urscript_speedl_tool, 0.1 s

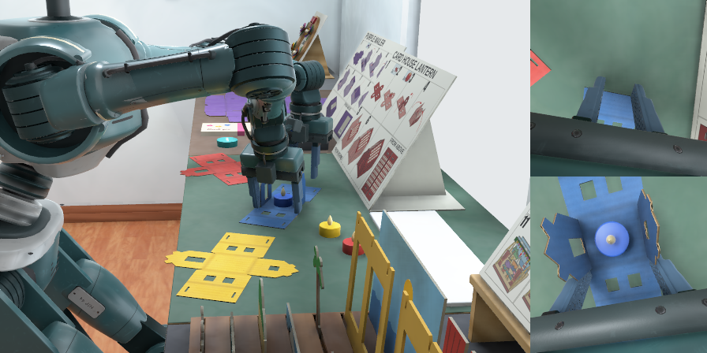R 24 447 1214, 11 96 27, 93 0 -36, 74. L 86 433 1379, 0 100 0, 93 0 -35, 35. Base. Camera 462, 0 31 95, 100 0 0

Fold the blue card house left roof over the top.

speedl(in_tool([0.000, 0.000, 0.000, 0.00, 0.00, 0.00]), a=5) # right
rq_move(84) # right
speedl(in_tool([-0.002, 0.002, 0.032, 0.01, 0.05, 0.00]), a=5) # left
rq_move(175) # left
set_base([0.000, 0.000, 0.00])
